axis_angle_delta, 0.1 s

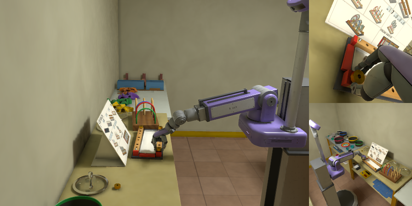R 644 51 900, 0 0 -100, 94 -35 0, 26, tips 15 26 122, 24 67 123, 7 67 124, -9 31 78, -18 32 70. Base. Camera 713 1623 1659, -2 -96 -29, -100 2 2

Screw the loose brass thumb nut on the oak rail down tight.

position: 0.0 0.0 0.0; gripper: 0.8; thumb: 0.4 3.1 -1.4; index: -0.3 -1.5 -0.5; middle: -0.1 -1.7 -0.8; ring: 0.0 -0.1 -0.4; little: 0.1 -0.1 -0.3
base: 0.0 0.0 0.0
